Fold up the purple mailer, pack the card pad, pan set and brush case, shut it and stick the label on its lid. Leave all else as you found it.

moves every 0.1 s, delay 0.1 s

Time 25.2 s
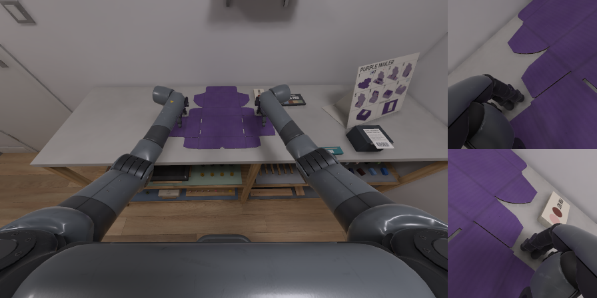C555 R553647404500599489498511599096t517487622i529606623m506608624r482607621e564593297 L442647402500599489502489401096t517513622i529394623m506393624r482393621e436596295 E500555

hold
hold
R497505494 L502505494
R496504487m500499501 L504504487m500500501
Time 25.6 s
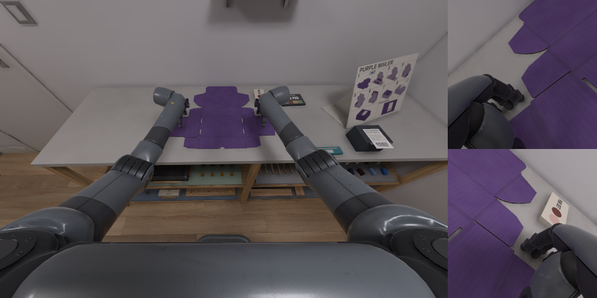C555 R553647403501599490499510599096t517487622i529606623m506610624r482607621e565594296 L443647401500599490502490401096t517513622i529394623m506391624r482393621e436597293 E500555

R496504480 L504504480
R498503474m500495502 L503503475m500505502
R500503469m500493502 L501503470m500506502
R500503467m500493502 L500503467m500507502
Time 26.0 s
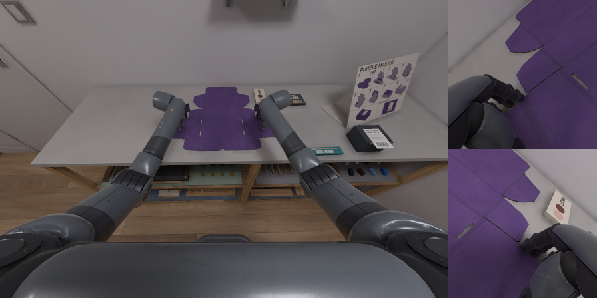C555 R552647393500599490498510599096t517487622i529607623m506610624r482607621e569603286 L444647391500600490502490401096t517513622i529393623m506390624r482393621e433605284 E500555

R501503465m500493502 L500504465
R501504465 L500504465m500506501
R500504465m500493501 L500504465m500507501
R500504465e511513472 L500504465i500501500
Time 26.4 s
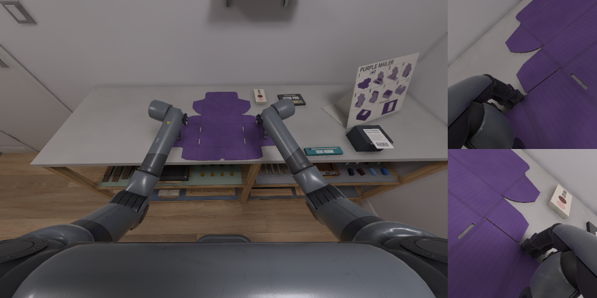C555 R552647379500600490498510600096t517487622i529606623m506608625r482607621e573611274 L444647377500600490502490400096t517513622i529394623m506392624r482393621e431614271 E500555

R500504465 L501504465
R501504465 L501504465m500506501
R501504465 L500504465e494508472
R500504466 L500504466
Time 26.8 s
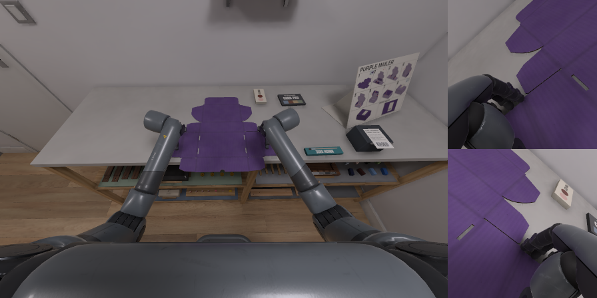C555 R552647366500600490498510600096t517487622i529606623m506607624r482607621e576615264 L444647364500600490502490400096t517513622i529394623m506393624r482393621e430618261 E500555

R500504470 L500504470
R500504476 L500504476
R501504481 L500504481
R501504484 L500504484497501500500
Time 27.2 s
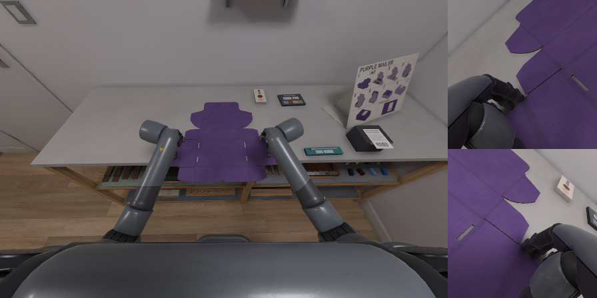C555 R552647355500600490498510600096t517487622i529606623m506607624r482607621e578618254 L444647353500600490502490400096t517513622i529394623m506394624r482393621e429620250 E500555

R500504489 L500504489
R500504494 L500504495497500500500m500504501
hold
hold
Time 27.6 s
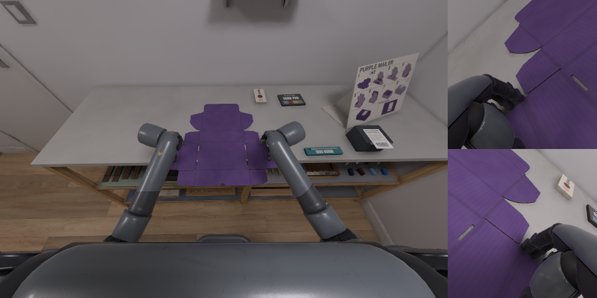C555 R552647352500600490498510599096t517487622i529606623m506607624r482607621e579618250 L444647350500599490502490401096t517513622i529394623m506394624r482393621e429621247 E500555

R501492500m500496502 L498493499
R502480501 L497480500
R503471503m500501500 L497471503m500499500
R503472502m500503499 L498472502m500497499
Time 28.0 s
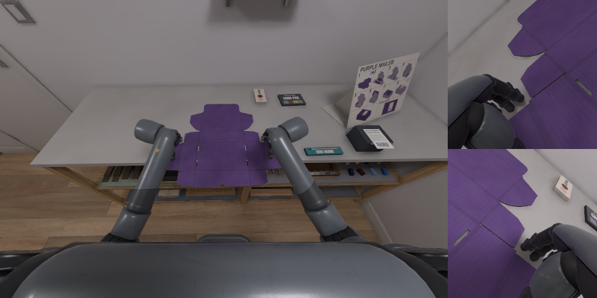C555 R552641352500599488499512599096t517487622i529606623m506603626r482607621e579618251 L443641349500599488502488401096t517513622i529394623m506397625r482393621e428621248 E500555

R501483500m500504499 L499483501m500496499
R500494500
Rm500501499
L500500500
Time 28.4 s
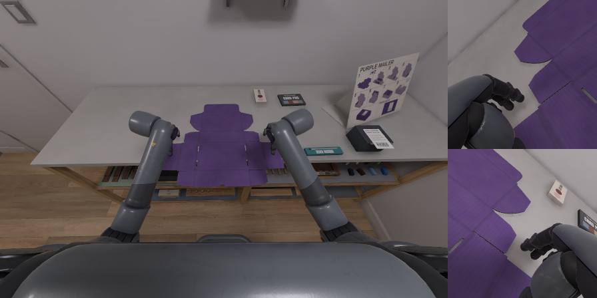C555 R553635352500599488499512599096t517487622i529606623m506607625r482607621e579617254 L443635350500599488502488401096t517513622i529394623m506393624r482393621e428620252 E500555

B499500499
R500500500 B493500499
B484500500
B481500500
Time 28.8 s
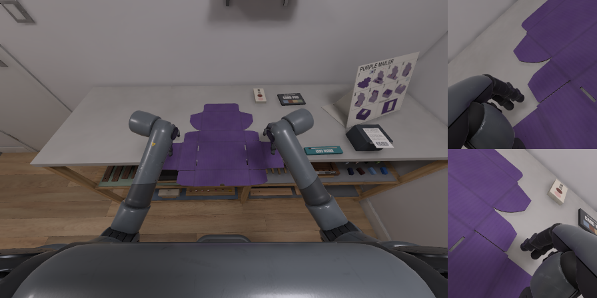C556 R553636352500599487498513599096t517487622i529606623m506607624r482607621e579617254 L443636350500599487502487401096t517513622i529394623m506393624r482393621e428620251 E500555

B488500500
hold
hold
hold
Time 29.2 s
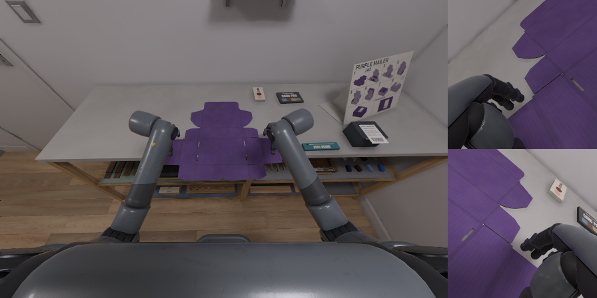C555 R553635352500599488499512599096t517487622i529606623m506607624r482607621e579617254 L443635350500599488502488401096t517513622i529394623m506393624r482393621e428620251 E500555

hold
hold
hold
hold
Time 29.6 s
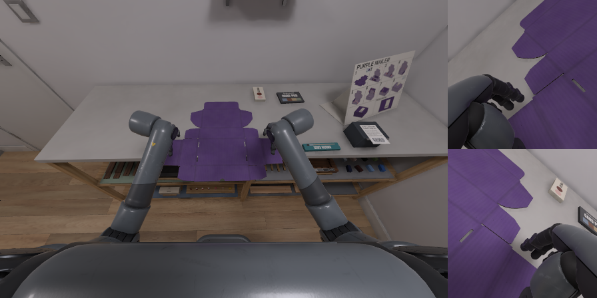C555 R553635352500599488498512599096t517487622i529606623m506607624r482607621e579617255 L443635350500599488502488401096t517513622i529394623m506393624r482393621e428620252 E500555

hold
hold
Lt511505498i500497499m500505500r500505500
Lt516515493i501486494m500516501r501512502
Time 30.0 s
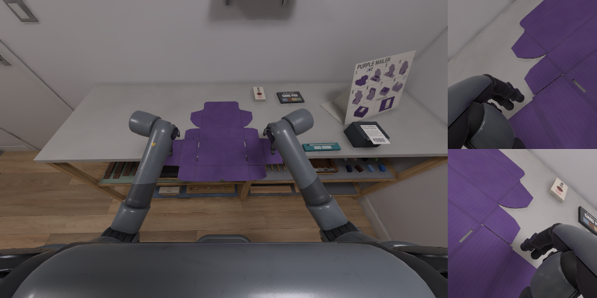C555 R553635352500599488498512599096t517487622i529606623m506607624r482607621e579617255 L443635350500599488502488401096t519513622i529394623m506394624r482394621e428620252 E500555

Lt516515492i501489495m500516501r501516503
Lt516512493m500510503r501516502
Lt517505495i501494497m500516499r501516501
Lt517502495i501494496m500515498r501516500
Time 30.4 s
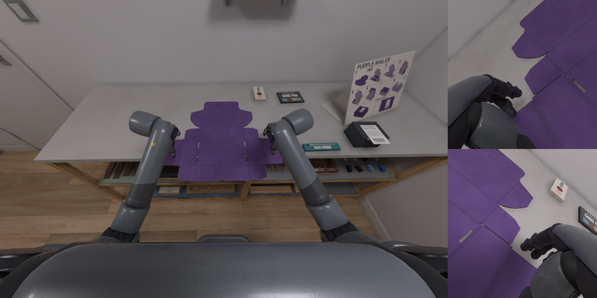C555 R553635352500599488498512599096t517487622i529606623m506607624r482607621e579617254 L443635350500599488502488401096t541526615i530385620m506411627r484413624e428620251 E500555

Lt516503494m500516498r501516499
Lt516503492i501494496m500515496r501515498
Lt516499493m500514495r501515497
Lt516500492m500514495r501515496
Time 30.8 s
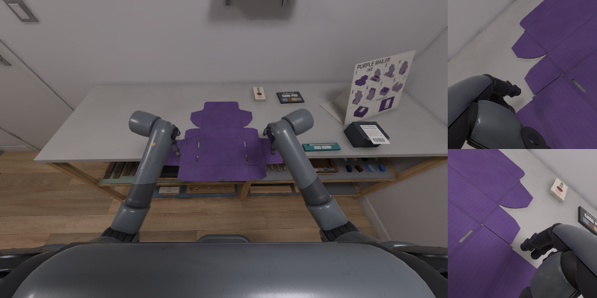C555 R553635352500599488498512599096t517487622i529606623m506607624r482607621e579617255 L443635350500599488502488401096t559528609i530382618m506429623r485430622e428620252 E500555

Lt516498493i501494496m500513494r501514495
Lt515497492i501494496m500513493r501514494
R498500500 L499500501500501500500t515497491i501494496m500512492r501513493
R487501499501497500500 L494502505501507499500t514498490i501494496m500511492r501513492
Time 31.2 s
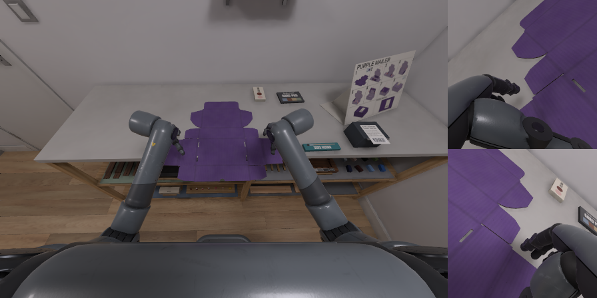C555 R552635352500599488498512599096t517487622i529606623m506607624r482607621e579617255 L443635350500599488501488401096t580525598i531377615m506448613r487450615e428620252 E500555

R476502497502494500500 L489505509502514499500t514496490i501494496m500511491r501512492
R470502497503493501500 L487507510503517498500t513497489i501494496m500510491r501511491
R469502497503493501500 L486507511503518498500t512500486i501494495m500509490r501510490
R470502496503493501500 L486506511502518498500t511501485i501495495m500508490r501510490
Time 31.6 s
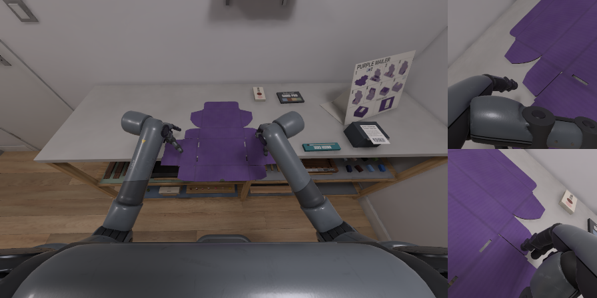C555 R542636351500600491490509599096t517487622i529606623m506607624r482607621e577618254 L439638354500600491481491402082t596514590i532372611m506459604r488463606e424618252 E500555

R470502497503493501500 L487506511502517498500t510501484i501495495m500508489r501509489
R471503497503494501500 L487506511503517498500t510499484i501494495m500507489r500508489
R470503497503494501500 L487506511503517498500t509496485m500506489r500507489
R470503497503493500500 L486506511503517498500t509494486i501495495m500504490r500504491
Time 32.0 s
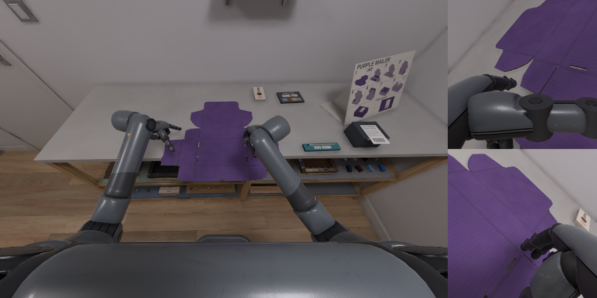C555 R529637350500600496480504598096t517487622i529606623m506607624r482607621e574619254 L433641359500600494455495411079t609514571i532368608m506469591r489474592e417615255 E500555

R470502497503493500500 L486506511503517498500t508493486i501495495m500502492r500502493
R471503497503493501500 L486506511502517499500t507493486i501495495m500500494r500500495
R471503497503493501500 L487506511503517499500t506495484m500499495r500500495
R473504497502494501500 L487505511503518498500t505494485i501495495m500498496r500499495
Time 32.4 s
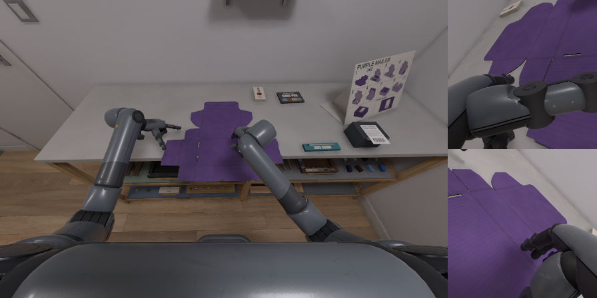C555 R515639349500600501469499595096t517487622i529606623m506607624r482607621e570619255 L426644365502600498431500427071t620504552i533362602m506471580r489476583e411610263 E500555

R476505498502495501500 L486506511502518498500t504493485i501495495m500498496r500499496
R486510499 L486506511502517498500t503495486i501496495m500498496r500499496
R496515499 L487506511503517498500i500496495m500498496r500499496
R501515499 L488506511503516499500i500499499m500498496r500499496
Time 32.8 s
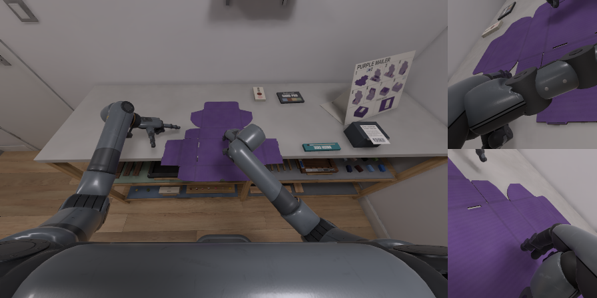C555 R508642348499600502464498593096t517487622i529606623m506607624r482607621e568620256 L421646369505600501416505445067t624497536i533357597m506468575r489475578e409605270 E500555

R501512500 L490507509502514499500m500498496r500498496
R500509500 L496511505501509499500m500497496r500498496
R500508500500499500500 L501514502501503500500i500499499m500497497r500498496
R500506500 L504516500m500497497r500498496
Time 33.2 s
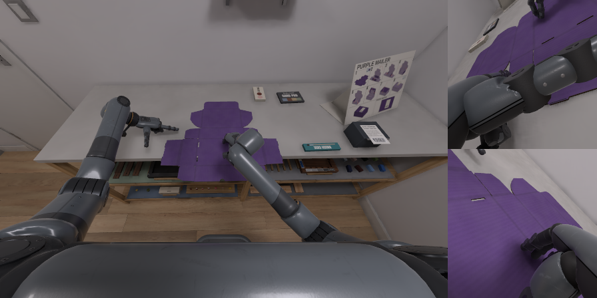C555 R508647348499600502464498593096t517487622i529606623m506607624r482607621e568620254 L418651372507600502408507461067t625495534i533357597m506465570r488473572e409598279 E500555

R500505499 L505515500m500497497r500498496
L503509500m500497497r500498496
Lm500497497r500498497
R500503500m500500501 L500501500r500497497
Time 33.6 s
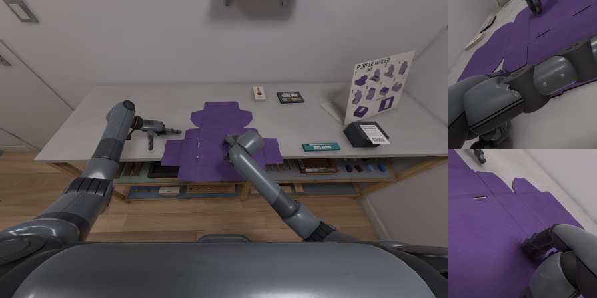C555 R508648348499600503464497593096t517487622i529606623m506607624r482607621e568620254 L420655372507600503408507461070t625495534i534356595m506461566r488470567e411599279 E500555

Lr500497497
R500503499501500500500 Lr500497497
R501502498506500500500 Lr500497497
R501501496512500500500 Lr500497497
R501500495516501501500 Lr500497497
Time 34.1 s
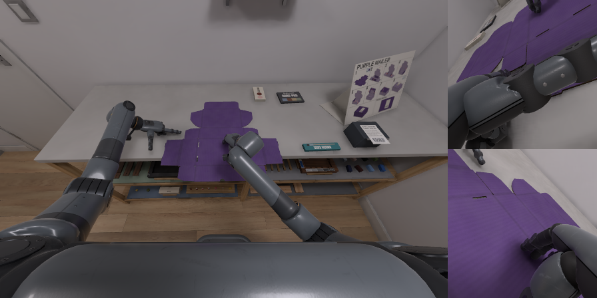C555 R508648348499600509464491593096t517486622i529606623m506607625r482607621e570621249 L420656372507600503408507461070t625495534i534356595m506460565r487466563e411599279 E500555

R501500495517500501500 L500499500r500497497
R501500495517500500500t501502501
R501501496515500500500 L501500501
R500502497510500500500 L507500500
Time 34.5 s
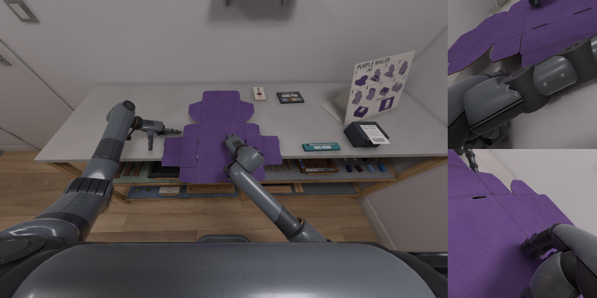C555 R508647347499595530464472589096t517487622i529606623m506607625r482607621e571622241 L420655372507600503408507461071t625495534i534356595m506460565r487463559e411599279 E500555

L514500500
L517500501500500499500
R500502501499500501500m500499499 L517500501
R500503502495500501500 L517500501
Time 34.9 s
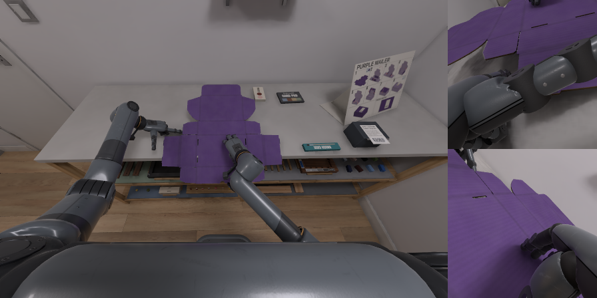C555 R508647347499593538464464586096t517487622i529606623m506607625r482607621e570622237 L425655373507600503408508461071t625495534i534356595m506460565r487463559e412601278 E500555

R500503503491500500500 L516500500501500498500
R501503504488500500500 L514501500503501493500
R500504504488500500500 L511502499505500488500i500499498
R500504504488500500500m500500501 L511501499506500486500i501496494
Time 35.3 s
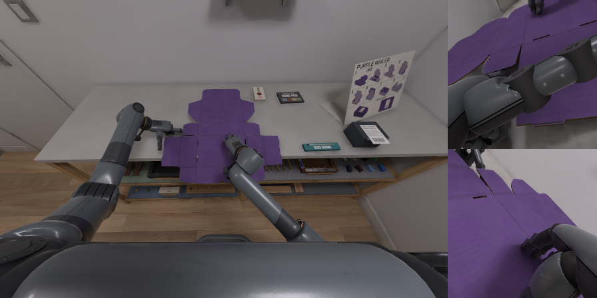C555 R508647347499596527464475590096t517487622i529606623m506607624r482607621e570622243 L431655373512599505409513461071t625495534i533356595m506460565r487463559e414603277 E500555

R500504503488500500500 L511500499506500487500
R500505503488500500500 L512498500505500490500i501496494
R500505503488500500500e498496519 L512496501503500492500i501496494
R500504502492500500500 L515493500
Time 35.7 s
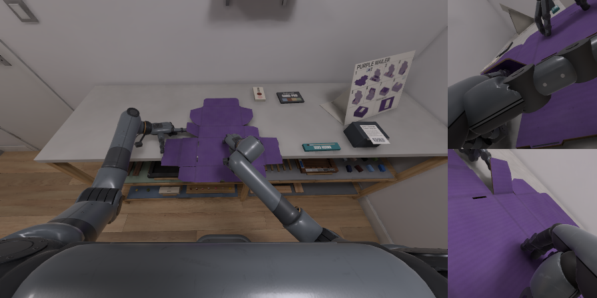C555 R508648348499600509464491593096t517487622i529606623m506607625r482607621e569621251 L437655372529595513413532463071t625495534i534355594m506460565r487463559e416606275 E500555

L516492500500501500500i501496494
L518490499499501504500i501496494
L520490499497500507500i501496494
L521492500495500510500i500497494
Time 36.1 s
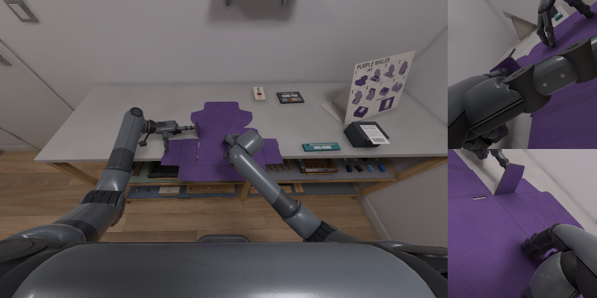C555 R508648349499600503464497593096t517487622i529606623m506607625r482607621e569620254 L444651372530594513413533463072t625495534i534353591m506460565r487463559e417607274 E500555

L522495500494500513500i500499498
Rt502501500 L522500501494500514500i500501501
L520506501494500515500i500501502
L515513501495500512500i500501501
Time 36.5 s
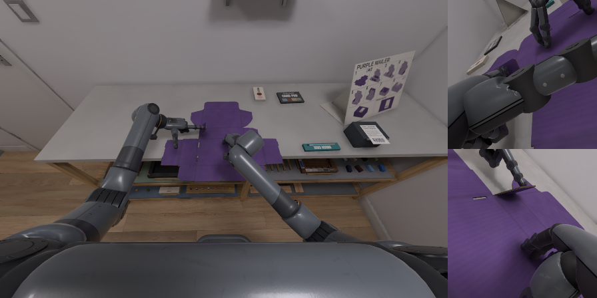C555 R508648349499600503464497593096t517487622i529606623m506607625r482607621e569620254 L452649372513599506409514461073t625495534i534352589m506460565r487463559e419607275 E500555

L510517501497500508500
L505513501498500504500i500502502
L501503501500500501500i499507509
Rt501502501 L497487500502500496500i499510512
